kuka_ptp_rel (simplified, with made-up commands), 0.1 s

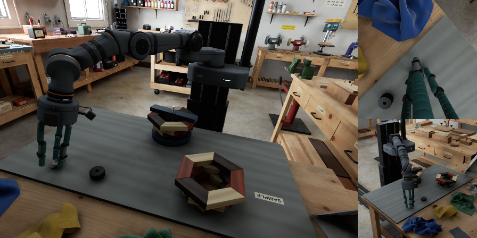R joints 36 -12 83 27 -18 62 -44, 742 -334 39, 26 -12 -96, 5 -99 14, 40. Torso joints 851. Base. Camera 1058 161 459, -85 -26 -47, -33 94 8

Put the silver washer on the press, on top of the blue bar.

PTP_REL {A1 0.95, A2 -1.25, A3 -0.63, A4 1.24, A5 0.13, A6 -0.73, A7 0.58}
GRIP(31.3)
